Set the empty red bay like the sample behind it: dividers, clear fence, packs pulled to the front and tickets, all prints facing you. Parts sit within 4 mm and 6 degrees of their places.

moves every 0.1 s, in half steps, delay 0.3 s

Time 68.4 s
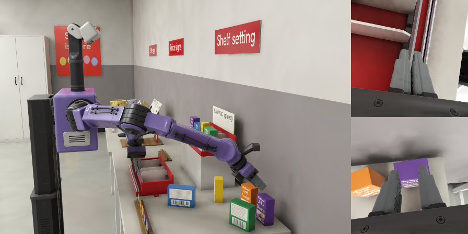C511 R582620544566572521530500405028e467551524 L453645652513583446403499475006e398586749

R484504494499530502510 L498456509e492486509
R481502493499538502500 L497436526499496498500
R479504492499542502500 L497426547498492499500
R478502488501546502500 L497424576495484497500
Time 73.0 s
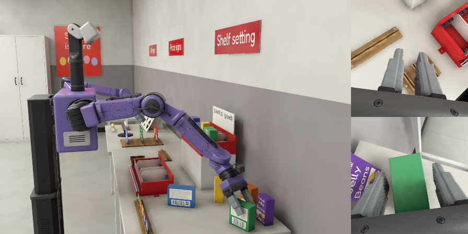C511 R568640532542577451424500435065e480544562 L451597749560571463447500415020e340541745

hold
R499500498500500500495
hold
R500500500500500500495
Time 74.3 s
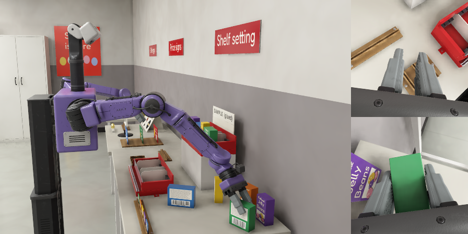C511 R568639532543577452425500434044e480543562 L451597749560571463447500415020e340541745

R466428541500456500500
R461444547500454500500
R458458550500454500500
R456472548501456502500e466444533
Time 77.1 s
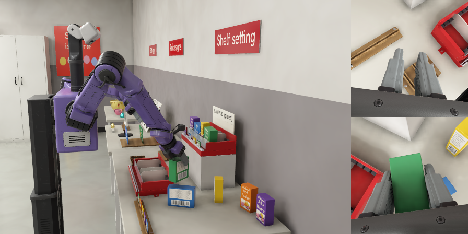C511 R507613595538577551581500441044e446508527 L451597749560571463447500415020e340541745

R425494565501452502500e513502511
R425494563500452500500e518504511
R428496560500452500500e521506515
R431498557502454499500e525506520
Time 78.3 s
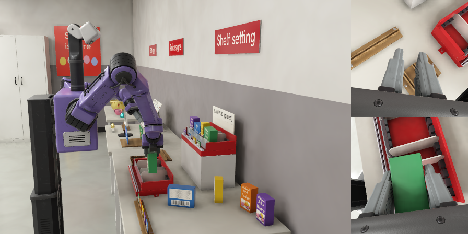C511 R472614626489577563599500516044e456510538 L451597749560571463447500415020e340540745

hold
hold
R498512501
R499526502
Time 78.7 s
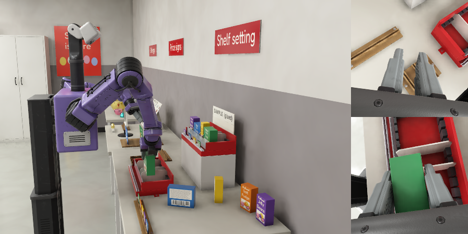C511 R469617628485577563597500523044e460513540 L451597749560571463447500415020e340540745

R499538502
R500542500
R498544501
R498544499
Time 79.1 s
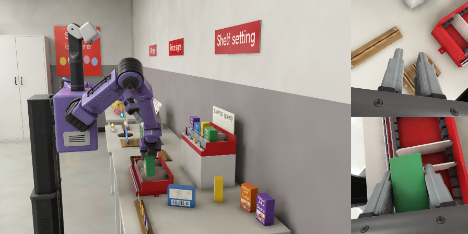C511 R468619628485577563597500523044e462514540 L451597749560571463447500415020e340540745

R495540497
R493534498
R495528497
R496522499
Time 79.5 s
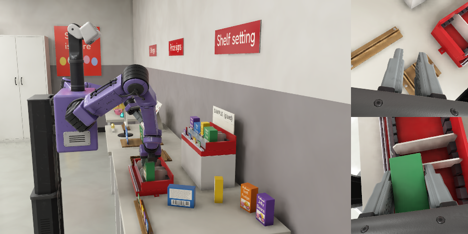C511 R468626629485576563597500523044e466520541 L451597749560571463447500415020e340540745

R498518499
R498514499
hold
R500504500
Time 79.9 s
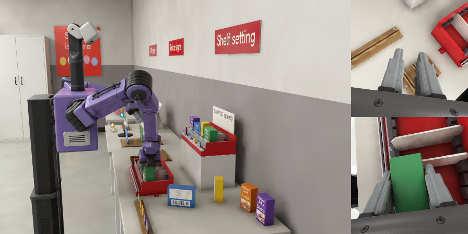C511 R467632628485577563597500523044e469525541 L451597749560571463447500415020e340540745

hold
hold
R500500500498500501510
R499496498
R499478496
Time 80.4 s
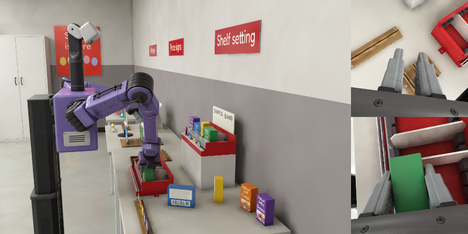C511 R467634628485577563597500523044e470526541 L451597749560571463447500415020e340540745

R502456491500502500500
R513436482500508500500
R531426470500516500500
R556432455502526499500
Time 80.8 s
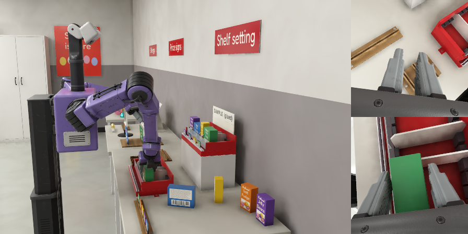C511 R467633628485577562597500523054e469525541 L451597749560571463447500415020e340541745

R581446441502534501500
R598466430502540501500
R611482422502546501500
R618494418502546499500e472510454
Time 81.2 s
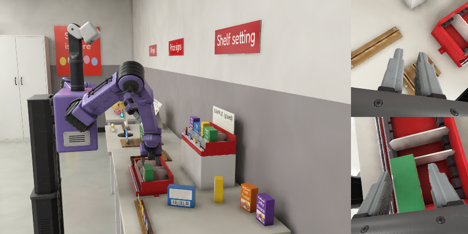C511 R471622624490577563599500516054e461516537 L451597749560571463447500415020e340541745

R621500415502546499500
R623504412501546498500
R623504412499548498500
R623504412499548498500
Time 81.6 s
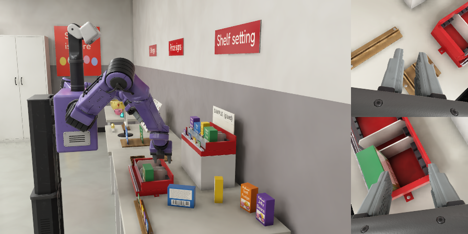C511 R489617611505576565600501491054e454514528 L451597749560571463447500415020e340541745

R623504412499548498500
R623504412501548498500
R622504411501550498500
R622504411501550498500
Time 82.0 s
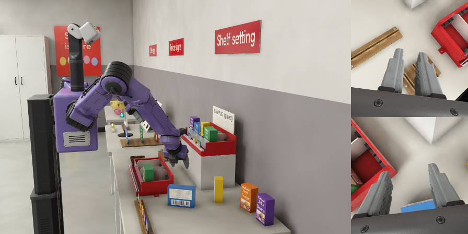C511 R509618597523575562594500465054e452517524 L451597749560571463447500415020e340541745

R620504411501548498500
R620504411501548498500
R619504409501546498500
R619504409499546498500
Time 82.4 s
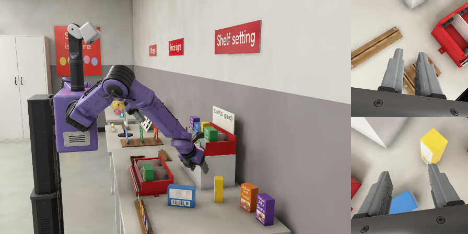C511 R530618582540574554580500440054e454520523 L451597749560571463447500415020e340541745

R619504409499544498500
R618504412499542498500
R616504412501540496500
R612504418501536496500
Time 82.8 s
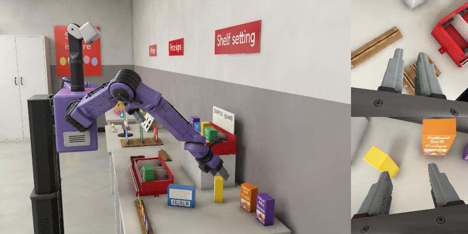C511 R550619567553574542561500421054e460523527 L451597749560571463447500415020e340541745

R601504423499532498500
R581502441499524498500
R557500461499516498500
R532500480
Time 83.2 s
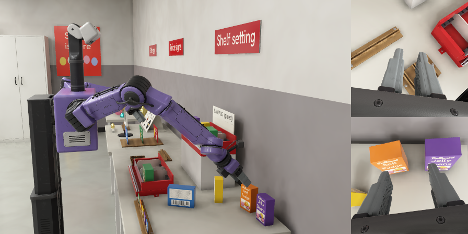C511 R570620552562573528541500409054e468530534 L451597749560571463447500415020e340541745

hold
hold
hold
hold
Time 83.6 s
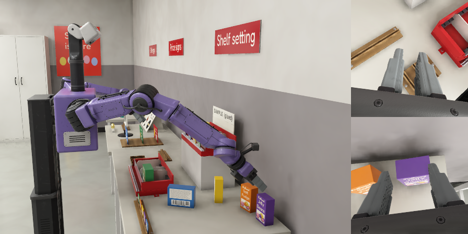C511 R581620544566572521530500405054e473537540 L451597749560571463447500415020e340541745

B504500500
B513500500
B520500500
B519500500
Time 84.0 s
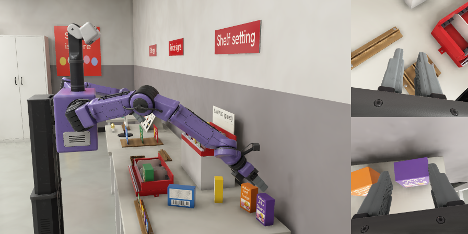C511 R582620544566572521530500405054e474537540 L451597749560571463447500415020e340541745

hold
hold
hold
hold
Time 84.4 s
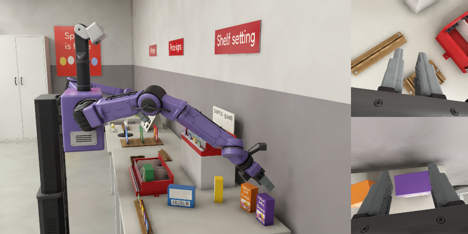C511 R590621546566573521530500405054e480537542 L459597751559571463447500415020e346541746

hold
hold
hold
hold
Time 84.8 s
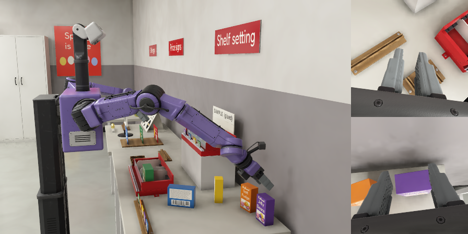C511 R588619545566572521530500405054e480537542 L457596750560571463447500415020e347541746

hold
hold
hold
hold
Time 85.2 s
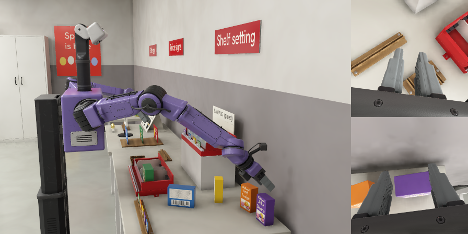C511 R588620545566572521530500405054e480537542 L458597751560571463447500415020e347541746

R509520502500502500540
R516538504
R521554507
R521558507502502499500
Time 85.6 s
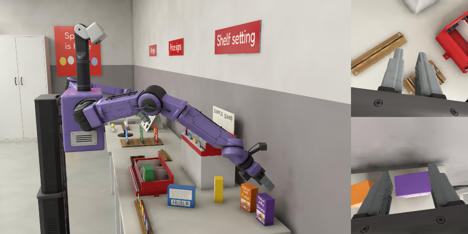C511 R589620545566572521530500405054e480537542 L458597751560571463447500415020e347541746

R518556505
R514552504
R511544503
R509538504
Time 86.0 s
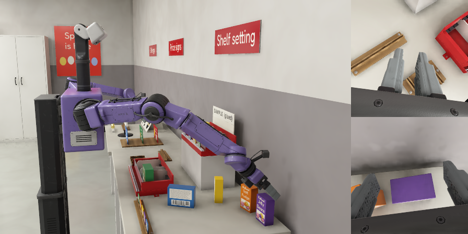C511 R592629546566572520529500404094e483545544 L458597751560571463447500415020e347541746

R507526502
R504514501
hold
hold
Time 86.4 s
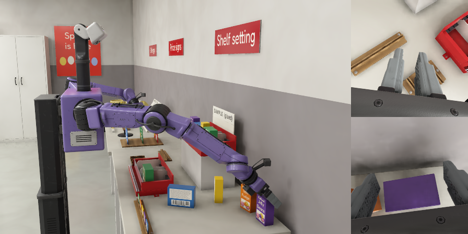C511 R594636547566572520529501404094e485555547 L458597751560571463447500415020e347541746

hold
R500500500500500500495
hold
R500500500500500500495
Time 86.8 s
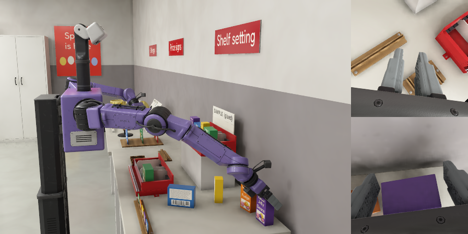C511 R594637547566572520529501404094e485557547 L458597751560571463447500415020e347541746

hold
R500500500500500500495
hold
R500500500500500500495
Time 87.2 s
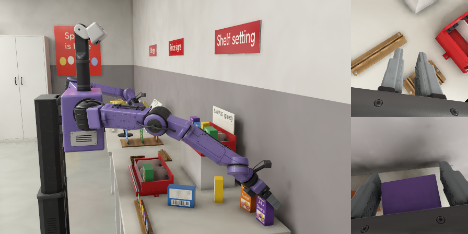C511 R594637547566572520529501404084e485557547 L458597751560571463447500415020e347541746

hold
R500500500500500500495
hold
R500500500500500500495
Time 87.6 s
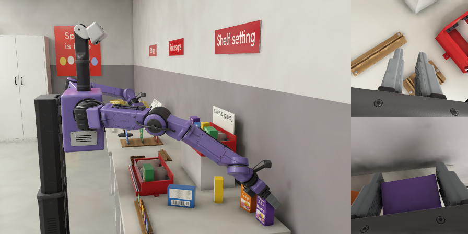C511 R594637547566572520529501404074e485557547 L458597751560571463447500415020e347541746

hold
R500500500500500500495
R500500500500500500504e504494513
Re506496521
Re509492531
Re508494535
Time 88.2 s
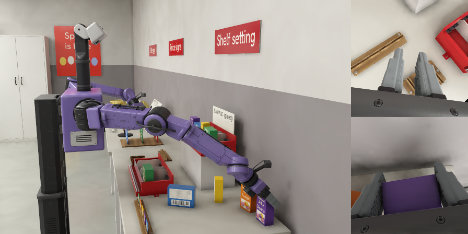C511 R594637547566572520529500404069e485557547 L458597751560571463447500415020e347541746

Re508496533
R500492500e507492531 Le500498500
R500470500
R499440502
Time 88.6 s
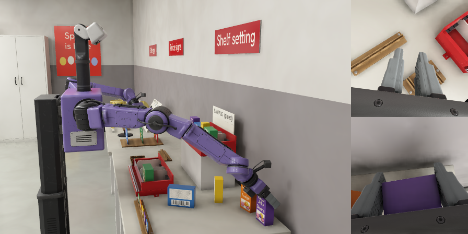C511 R594637547566572520529500404069e486557551 L458597751560571463447500415020e347541746

R492406507
R480384516
R465376529498502501500
R448384544
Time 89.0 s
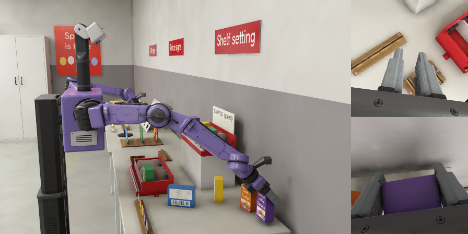C511 R594632547566572520529501404069e487553554 L458597751560571463447500415020e347540746

R428404560
R412430576e438376516
R400458585500500500500e435396498
R393482589500502500500e436420465
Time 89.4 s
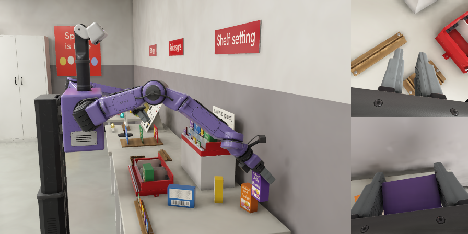C511 R588612552567572519528500404069e483532557 L458597751560571463447500415020e347540746

R389500592501502502500
R388506595e444494364
R387506597e453518368
R391500598
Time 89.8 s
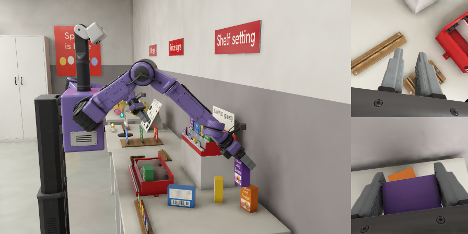C511 R572605565568571518526499404069e472513556 L458597751560571463447500415020e347541746

R393498598
R393498600
R393500598
R392502596500500500500
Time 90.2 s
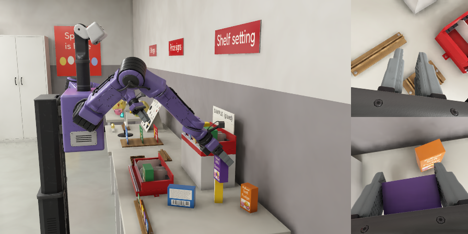C511 R553606581567572518526500403069e464513536 L458597750560571463447500415020e347540746

R391504592500502500500
R391506592
R394506593e520482561
R394506595e522480575
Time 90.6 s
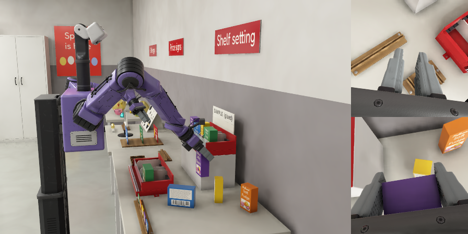C511 R535607597567572518526499403069e462513533 L458597751560571463447500415020e347540746

R397506597e524482589
R397506598500500500500e523486602
R400508602e522490612
R403510603500502500500e518496620
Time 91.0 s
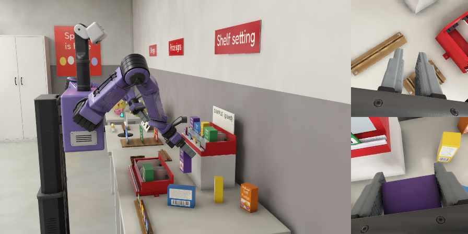C511 R517608612567572517525499403069e465510542 L458597751560571463447500415020e347540746

R406510606e513502623
R408512608e506510627
R411512609e499514625
R413512610e490520624
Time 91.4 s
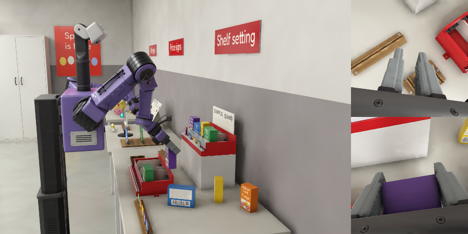C511 R500609629568572516524499403069e469508561 L458597751560571463447500415020e347540746

R416512612502500501500e483524621
R416512614
R418512613
R423512608500500500500e473544600
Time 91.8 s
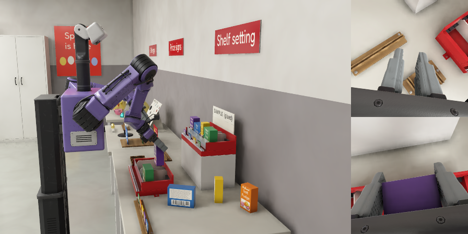C511 R485611648568572516524499403069e469510583 L458597751560571463447500415020e347541746

R437510593
R458506562
R480502531
hold
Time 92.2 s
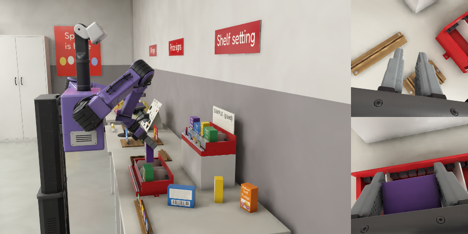C511 R472613667568572515523499403069e464515602 L458597751560571463447500415020e347540746

hold
hold
hold
hold
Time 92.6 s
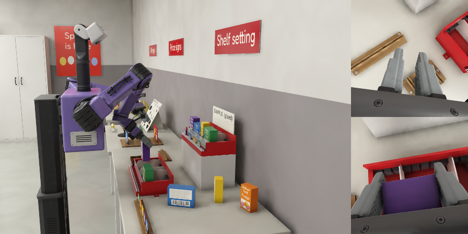C511 R468614672568572516523499403069e462519609 L458597751560571463447500415020e347541746

Re521520494
Re546548485
R500500500e564574477
Re567590472
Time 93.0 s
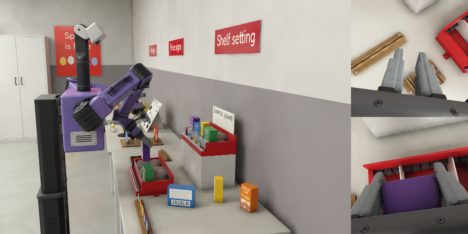C511 R468614672568572516523499403069e462519609 L458597751560571463447500415020e347541746

Re563600471
Re552600472
Re544600473
Re531600478
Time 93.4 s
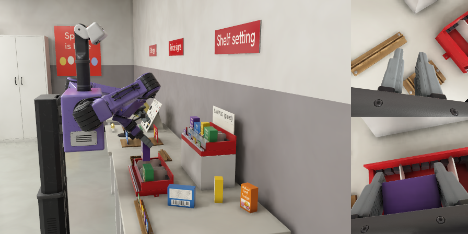C511 R468614673568572516523499403069e471529605 L458597751560571463447500415020e347541746

Re525602478
Re517600480 Le500498500
R499500502e508590485
R494502514e495562506
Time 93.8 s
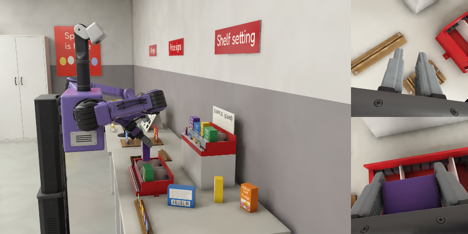C511 R468614673568572516523499403069e479546601 L458597751560571463447500415020e347541746

R486500531e488534522
R480500545
R478500552502502499500
R478502554
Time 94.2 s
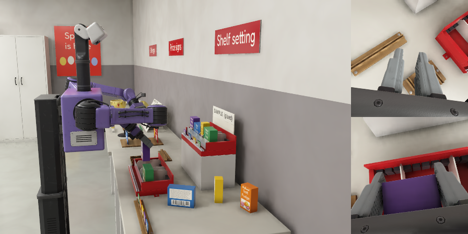C511 R468614674568572515523499403069e481561598 L458597751560571463447500415020e347540746

R480502552
R482500545
R485500535
R490500522
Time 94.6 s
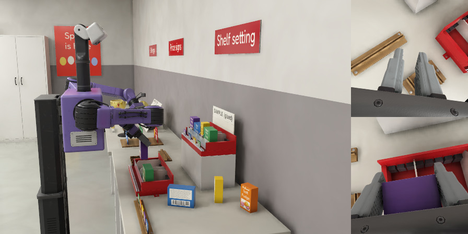C511 R464614682568572515522500402069e477563606 L458597751560571463447500415020e347541746

hold
hold
hold
R499502498
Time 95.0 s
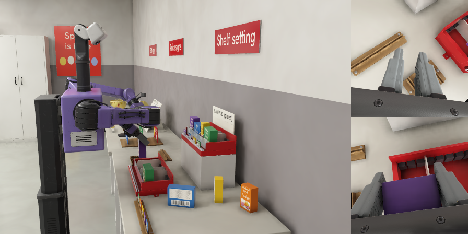C511 R462614688568572515522500402069e473564611 L458597751560571463447500415020e347541746

R499512498
R498526499501500502500
R498536499
R498542499
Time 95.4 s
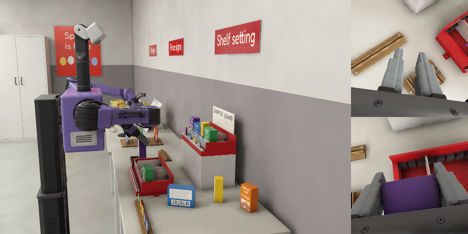C511 R462615688568572515522500402069e472564612 L458597751560571463447500415020e347541746

R497544497
R496544499500498500500
R493540498
R493534498
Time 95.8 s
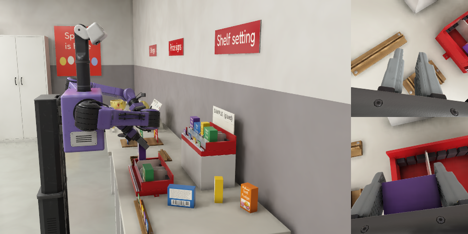C511 R461621688567572515522500402069e472568612 L458597751560571463447500415020e347541746

R493528498
R496522499
R498518499
R499514498
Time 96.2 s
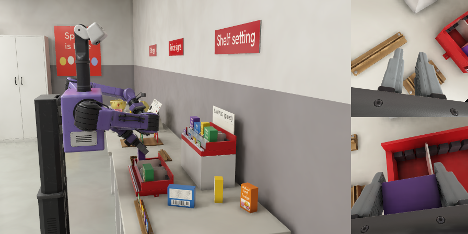C511 R461628688567572516523500403069e471572611 L458597751560571463447500415020e347541746

hold
R500504500
hold
hold
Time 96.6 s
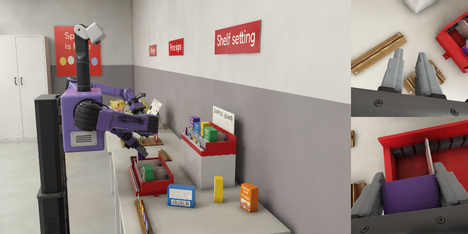C511 R460631688567572516523500403069e470574612 L458597751560571463447500415020e347541746

hold
R500500500500500500511
R500496500
R498480499
R494460495
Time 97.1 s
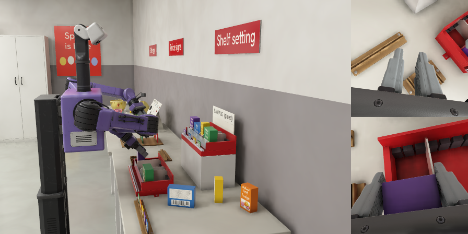C511 R460631688568572516523500403071e470574612 L458597751560571463447500415020e347541746

R496440485501502502500
R502430470501506502500
R518436441499510502500
R535450411499514502500
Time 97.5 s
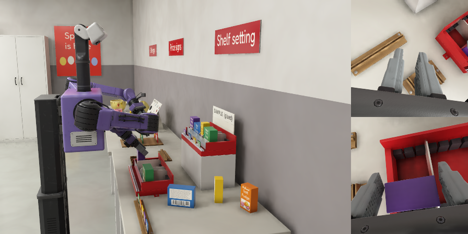C511 R460627687567572516523501403080e471573612 L458597751560571463447500415020e347541746

R549472388499516502500
R554490378499518502500
R558502375499518502500
R558510375499518502500
